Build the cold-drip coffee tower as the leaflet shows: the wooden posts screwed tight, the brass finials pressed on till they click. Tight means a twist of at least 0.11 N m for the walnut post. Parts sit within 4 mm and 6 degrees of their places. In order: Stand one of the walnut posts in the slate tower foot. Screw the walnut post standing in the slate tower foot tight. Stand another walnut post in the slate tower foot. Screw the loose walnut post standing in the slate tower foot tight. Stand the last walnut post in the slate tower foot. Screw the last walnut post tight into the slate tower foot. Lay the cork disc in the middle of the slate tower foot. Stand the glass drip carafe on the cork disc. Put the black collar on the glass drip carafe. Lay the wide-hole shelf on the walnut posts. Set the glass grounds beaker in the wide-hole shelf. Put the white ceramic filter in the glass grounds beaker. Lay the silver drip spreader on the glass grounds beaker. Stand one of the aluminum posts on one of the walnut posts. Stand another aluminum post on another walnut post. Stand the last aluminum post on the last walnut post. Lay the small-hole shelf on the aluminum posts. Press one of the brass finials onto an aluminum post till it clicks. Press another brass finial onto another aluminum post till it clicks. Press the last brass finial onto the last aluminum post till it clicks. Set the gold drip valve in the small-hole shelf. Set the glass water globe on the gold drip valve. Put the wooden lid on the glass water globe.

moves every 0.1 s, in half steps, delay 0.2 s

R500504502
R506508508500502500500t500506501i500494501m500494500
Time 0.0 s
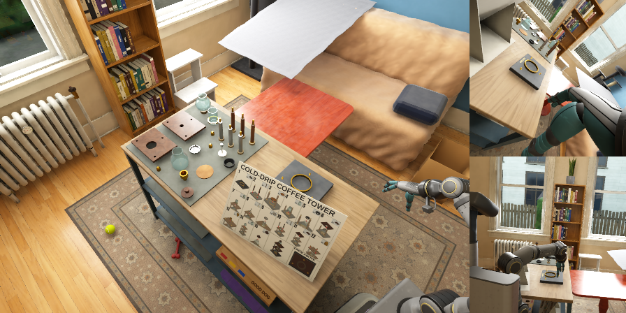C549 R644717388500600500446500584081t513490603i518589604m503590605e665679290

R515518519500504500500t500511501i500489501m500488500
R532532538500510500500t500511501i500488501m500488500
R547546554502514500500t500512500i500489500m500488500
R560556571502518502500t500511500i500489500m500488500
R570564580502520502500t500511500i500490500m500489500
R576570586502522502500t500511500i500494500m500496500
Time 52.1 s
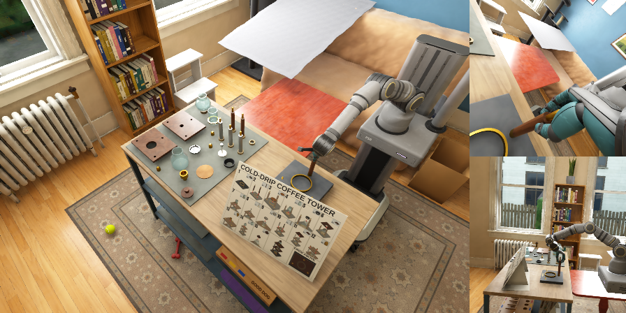C549 R583727448499600501540500592014t513525604i518552605m503550605e631653469

Rt500499500i500501500m500501500
Rt500498500i500501500m500502500
Rt500498500i500502500m500502500
Rt500497500i500502500m500503500
Rt500494500i500507499m500510499
Rt500496500i499507499
Rt500497500i499505500m500506500
hold
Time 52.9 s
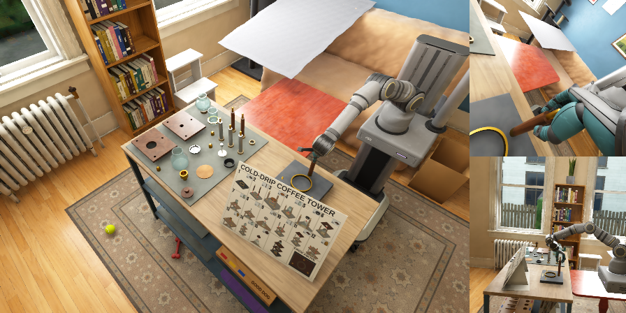C549 R583727447500600500540500592028t513519604i518559605m503559605e631653469

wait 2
R500502500500480500500
R498502500500442500500
R498502500500404500500
R498502502500378500500
R500502502500368500500
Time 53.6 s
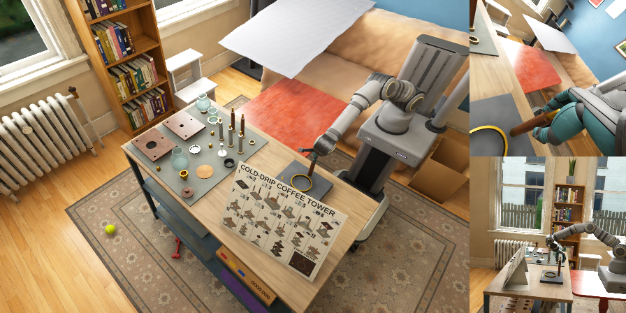C549 R583727447500600500525500597031t513518604i517561605m503561605e633649470

R500502500500364500500
R500502500500364500500
R500502500500364500500
R500502500500366500500
R500502498500366500500
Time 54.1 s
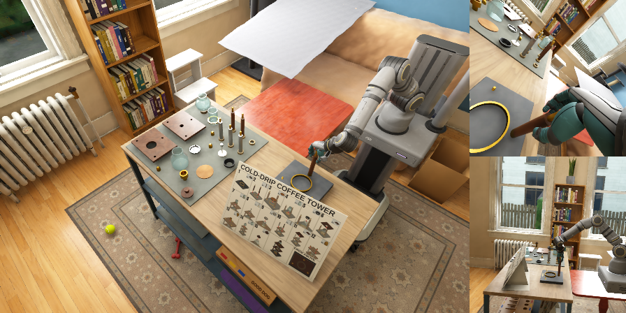C549 R583728447500600500439500580031t513518604i517561605m503561605e644635477

R500502498500366500500
R500502500500366500500
R502502500500374500500
R502504502498390500500
R502506500498408498500
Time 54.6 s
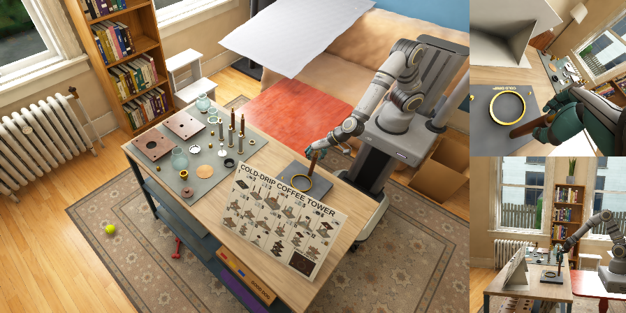C549 R583727447500600501400500499031t513518604i517561605m503561605e652627487

R498506500498420498500
R496502500498444500500
R494498500496466502500
hold
hold
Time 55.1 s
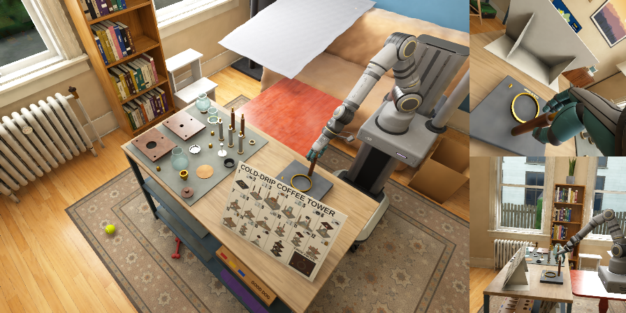C549 R583728447501600501417501444031t513518604i517561605m503561605e648629501

hold
hold
hold
Rt500504500i500495500m500495500
R498506498
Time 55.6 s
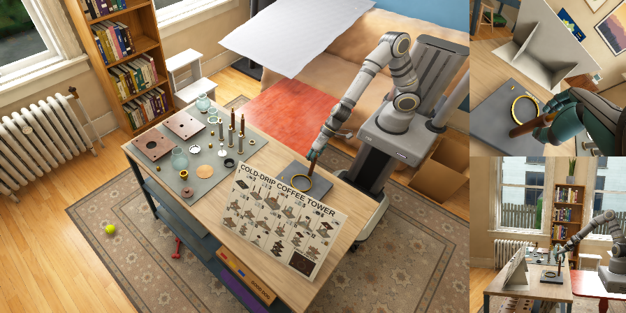C549 R583727447500600500419500441031t513518604i517561605m503561605e647629503

Rt500504500i500495500m500494500
Rt500504500i500495500m500494500
Ri501495500m500494500
Rt500498500i501495500m500494500
Ri500494500m500494500
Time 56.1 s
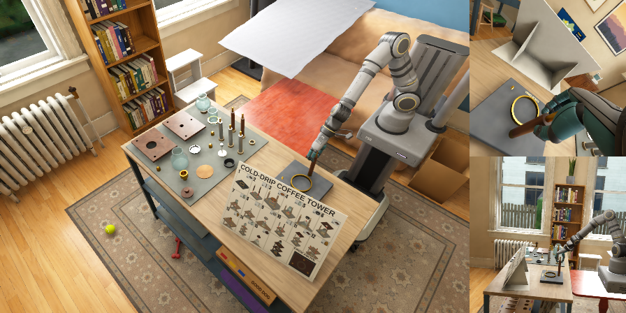C549 R583727447500600500419500441018t513522604i517554605m503552606e647630503

Ri500494500m500494500
Ri500497499m500494499
Rt500505499i500497498m500498498
Rt500511498i499494497m501498498
Rt501515497i499491497m501497498
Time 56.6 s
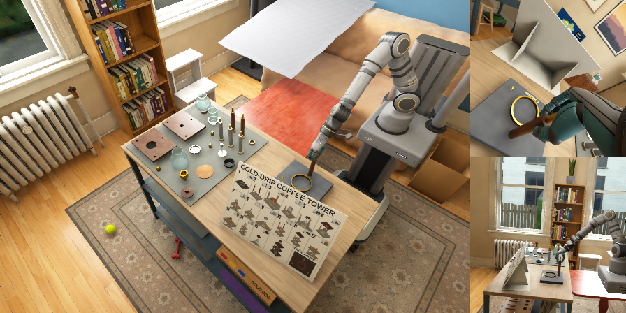C549 R583727447500600500419500441015t513520604i518549605m503547606e647630503

Rt501513497m501496498
Ri499490497m500494498
Rm500494497
hold
R500506500500510500500
R500506500502534500500e525480445
R500504500502556500500
R500504500500576500500
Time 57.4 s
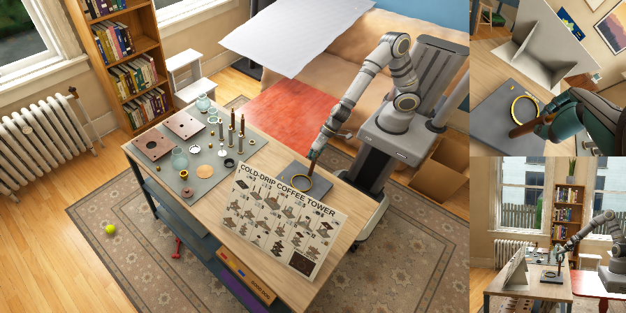C549 R583727447500600500417500445013t513523604i517549605m503547605e648629500

R500504500500596502500
R500504502500616502500
R500502500500628502500
R502502500500636502500
R502504500500636500500
